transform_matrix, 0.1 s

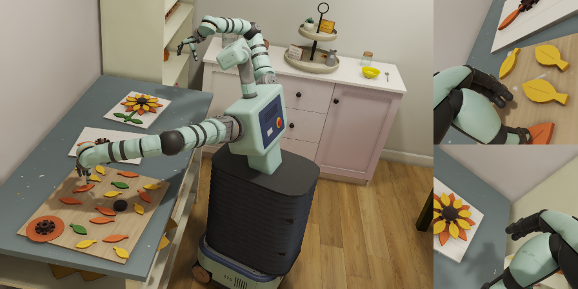R 516 -111 300, 0 0 -100, 100 0 0, 81, tips 13 -10 103, 18 89 104, 3 90 105. L 489 633 44, 2 -1 -100, -90 43 -2, 39, tips 13 -13 105, 18 -65 105, 3 -65 105. Base. Camera -541 1630 1173, 36 -75 -56, -86 -49 10
right matrix: 0.000 1.000 -0.004 0.516 1.000 0.000 0.000 -0.111 0.000 -0.004 -1.000 0.300; gripper: 0.081; thumb: 0.013 -0.010 0.103; index: 0.018 0.089 0.104; middle: 0.003 0.090 0.105
left matrix: -0.431 -0.902 0.017 0.489 -0.902 0.431 -0.010 0.633 0.001 -0.020 -1.000 0.044; gripper: 0.039; thumb: 0.013 -0.013 0.105; index: 0.018 -0.065 0.105; middle: 0.003 -0.065 0.105
base: 0.000 0.000 0.000

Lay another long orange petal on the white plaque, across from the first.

right matrix: 0.000 1.000 -0.004 0.516 1.000 0.000 0.001 -0.111 0.001 -0.004 -1.000 0.299
left matrix: -0.414 -0.910 0.013 0.473 -0.910 0.414 0.000 0.650 -0.005 -0.012 -1.000 0.040
